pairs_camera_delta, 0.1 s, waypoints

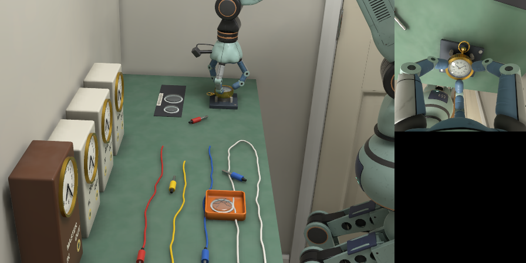R 81 -131 1617, -3 88 47, 35 -43 83, 47, tips 0 -33 138, 25 18 137, -28 14 137. Base. Camera 678, 3 -89 -46

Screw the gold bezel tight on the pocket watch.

position x=+0 y=+2 z=+0 rotation rx=+0.0 ry=+0.4 rz=+0.0 grip=-15 thumb thumb_x=+0 thumb_y=+6 thumb_z=-4 index index_x=-8 index_y=-4 index_z=-6 middle middle_x=+8 middle_y=-7 middle_z=-7 | base forward=+1 left=+0 turn_left=+0.0
